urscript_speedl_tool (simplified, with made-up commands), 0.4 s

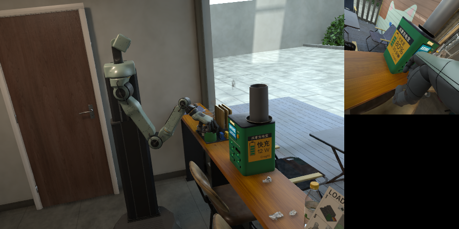R 171 713 1724, 14 99 -2, 80 -13 -59, 29, tips 22 23 129, 22 90 131, 8 52 90, -13 48 80. Base. Camera 881, -3 31 95, 99 11 0

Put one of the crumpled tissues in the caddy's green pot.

speedl(in_tool([0.000, 0.000, 0.000, 0.00, 0.00, 0.00]), a=5)
rq_move(189)
set_thumb([0.000, 0.000, 0.000])
set_index([0.000, 0.000, 0.000])
set_middle([0.000, 0.000, 0.000])
set_ring([0.000, 0.000, 0.000])
set_base([0.256, 0.000, -0.007])
